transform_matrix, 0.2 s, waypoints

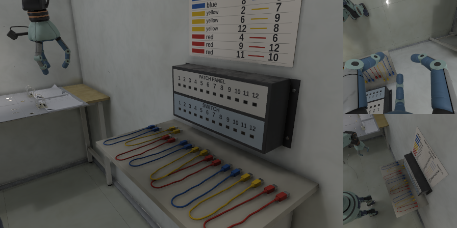R 310 413 294, 11 13 -99, 68 72 17, 64, tips 0 -47 147, 31 18 147, -31 18 147. Base. Camera 126 -531 414, 55 76 -34, 80 -59 -3
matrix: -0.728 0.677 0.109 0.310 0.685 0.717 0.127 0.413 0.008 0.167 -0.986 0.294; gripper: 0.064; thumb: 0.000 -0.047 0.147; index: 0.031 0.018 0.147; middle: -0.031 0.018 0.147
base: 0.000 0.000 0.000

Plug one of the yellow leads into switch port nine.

matrix: -0.626 0.766 0.148 0.339 0.780 0.611 0.138 0.391 0.015 0.202 -0.979 0.273; gripper: 0.042; thumb: 0.000 -0.035 0.147; index: 0.020 0.012 0.147; middle: -0.020 0.012 0.147
